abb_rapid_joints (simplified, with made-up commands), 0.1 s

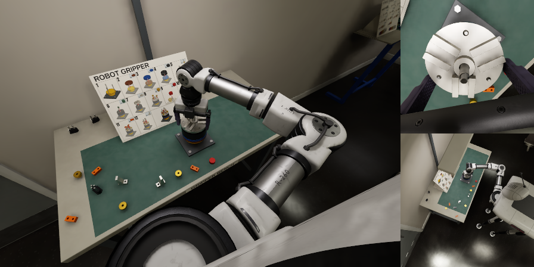R joints 76 92 -86 112 93 -93 70, 671 -159 977, 0 0 -100, -55 -83 0, 108. Torso joints 684. Base. Head -21 51. Camera 241 -27 1470, 59 -22 -78, -36 -93 0
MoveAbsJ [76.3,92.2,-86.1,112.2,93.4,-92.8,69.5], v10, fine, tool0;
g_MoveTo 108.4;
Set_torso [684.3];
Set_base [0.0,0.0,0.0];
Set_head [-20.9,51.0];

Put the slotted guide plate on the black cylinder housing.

MoveAbsJ [76.5,92.1,-87.0,112.4,92.8,-91.8,69.5], v80, fine, tool0;
g_MoveTo 69.6;
Set_torso [681.7];
Set_base [0.0,-0.1,0.0];
